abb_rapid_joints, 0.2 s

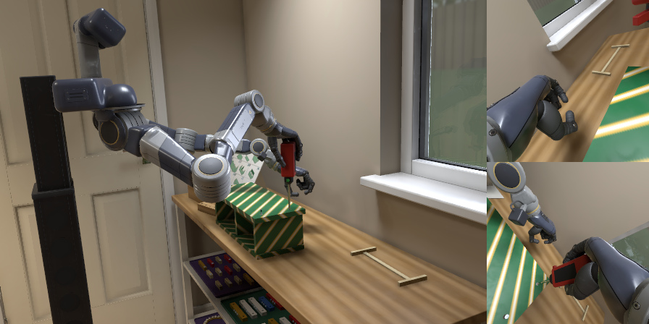R joints 50 69 -61 100 55 -79 13, 560 -213 1059, 14 -5 -99, 92 36 12, 35, tips -2 20 122, 21 65 124, 5 75 126, -13 78 121, -27 68 109. L joints -1 69 -73 37 83 -33 -10, 678 -113 899, 6 -31 -95, -77 59 -25, 8, tips 18 -30 107, 18 -64 108, 6 -43 74, -10 -40 66, -22 -39 59. Torso joints 589. Base. Camera -62 -1394 1330, 37 91 -20, 92 -39 -6
T_ROB_R: MoveAbsJ [50.3,69.5,-61.1,99.9,55.0,-79.3,13.3], vmax, fine, tool0;
T_ROB_R: g_MoveTo 35.0;
T_ROB_R: Set_thumb [-2.3,20.2,122.0];
T_ROB_R: Set_index [21.2,65.3,124.3];
T_ROB_R: Set_middle [5.3,75.0,125.6];
T_ROB_R: Set_ring [-12.9,78.2,121.1];
T_ROB_R: Set_little [-27.5,67.7,109.4];
T_ROB_L: MoveAbsJ [-1.4,68.6,-72.6,36.7,83.2,-32.5,-10.0], vmax, fine, tool0;
T_ROB_L: g_MoveTo 8.4;
T_ROB_L: Set_thumb [17.8,-30.1,106.8];
T_ROB_L: Set_index [17.7,-63.6,108.0];
T_ROB_L: Set_middle [6.4,-43.4,74.2];
T_ROB_L: Set_ring [-9.9,-40.4,66.0];
T_ROB_L: Set_little [-21.7,-39.2,59.3];
Set_torso [588.9];
Set_base [0.0,0.0,0.0];

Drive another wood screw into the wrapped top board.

T_ROB_R: MoveAbsJ [50.5,68.2,-62.0,99.6,54.1,-78.8,13.9], vmax, fine, tool0;
T_ROB_R: g_MoveTo 19.8;
T_ROB_R: Set_thumb [15.8,49.2,116.0];
T_ROB_R: Set_index [20.8,56.2,121.3];
T_ROB_R: Set_middle [4.4,63.0,122.6];
T_ROB_R: Set_ring [-11.9,74.8,120.6];
T_ROB_R: Set_little [-27.3,68.4,109.4];
T_ROB_L: MoveAbsJ [-1.7,68.7,-72.4,36.2,83.6,-32.6,-10.5], vmax, fine, tool0;
T_ROB_L: g_MoveTo 8.2;
T_ROB_L: Set_thumb [17.5,-29.7,106.8];
T_ROB_L: Set_index [17.7,-63.2,107.9];
T_ROB_L: Set_middle [6.4,-44.2,73.6];
T_ROB_L: Set_ring [-9.9,-40.2,65.4];
T_ROB_L: Set_little [-21.4,-39.0,58.7];
